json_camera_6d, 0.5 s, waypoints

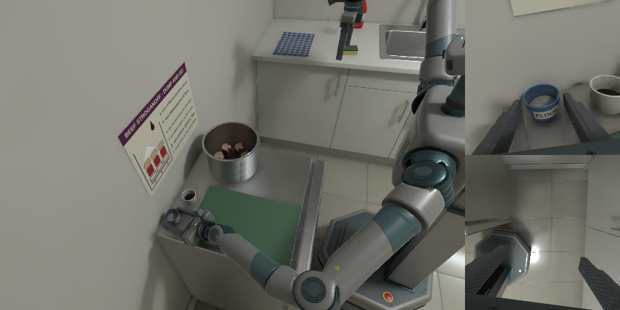R 486 -462 1196, 9 68 73, 48 -67 57, 128. L -230 246 1062, -75 -7 65, 53 -65 54, 72. Base. Camera 939, -9 -68 -73
{"right": {"position": [0.486, -0.462, 1.196], "rotation": [-0.875, -0.297, 0.383, 0.477, -0.668, 0.571], "gripper": 0.128}, "left": {"position": [-0.230, 0.246, 1.062], "rotation": [-0.384, -0.758, -0.528, 0.534, -0.648, 0.543], "gripper": 0.072}, "base": [0.000, 0.000, 0.000]}

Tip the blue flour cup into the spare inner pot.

{"right": {"position": [0.485, -0.462, 1.196], "rotation": [-0.875, -0.297, 0.383, 0.477, -0.668, 0.571], "gripper": 0.128}, "left": {"position": [-0.230, 0.245, 1.061], "rotation": [-0.380, -0.756, -0.532, 0.533, -0.649, 0.542], "gripper": 0.069}, "base": [0.000, 0.000, -0.001]}
